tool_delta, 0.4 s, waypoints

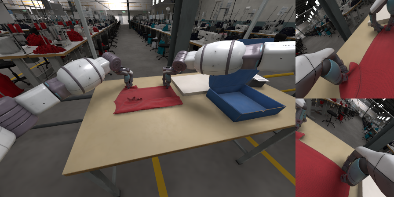R 146 411 667, 1 100 -1, -20 1 98, 11, tips 21 41 153, 29 75 155, 6 70 155. L -144 411 659, 1 100 -1, -33 -1 -94, 0, tips 19 -48 153, 30 -64 155, 5 -64 154. Base. Camera 432, 0 63 77, 100 0 0

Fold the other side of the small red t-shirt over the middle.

R499495505500500500489t501507500i500492500m500491499 L498499504500500500500t506469487i498523489m501511495 B500500500
